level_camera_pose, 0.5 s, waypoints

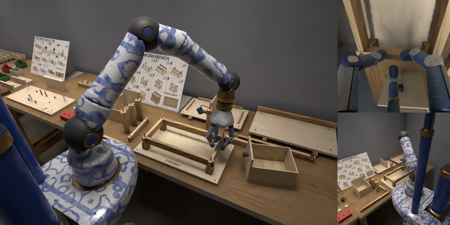R 163 591 639, -12 98 -16, 86 18 48, 27, tips 0 -22 146, 19 11 145, -18 10 145. Base. Camera 697, -3 56 83, 100 5 0
R541648410488598484586518548027t500500500i500500500m500500500 B500500500

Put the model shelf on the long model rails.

R547622450502600506587495550032t500499501i502501501m497502501
